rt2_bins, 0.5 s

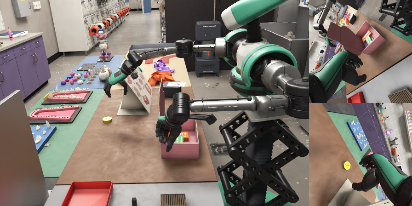R 696 -108 970, 7 -34 -94, 97 25 -1, 66, tips 15 6 124, 21 87 125, 4 87 125, -13 88 122, -27 90 109. L 433 391 969, 28 0 -96, -1 100 -1, 32, tips 15 -24 124, 21 -71 125, 4 -70 125, -12 -71 121, -27 -73 109. Base. Camera 427 1185 1476, 5 -91 -40, -100 -3 -5

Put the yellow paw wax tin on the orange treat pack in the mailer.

0 136 127 124 126 128 129 79 128 128 128 128 128 128 128 128 128 128 128 128 128 128 128 128 128 128 128 128 128 172 128 128 128 128 128 128 128 128 128 128 128 128 128 128 128 128 128 128
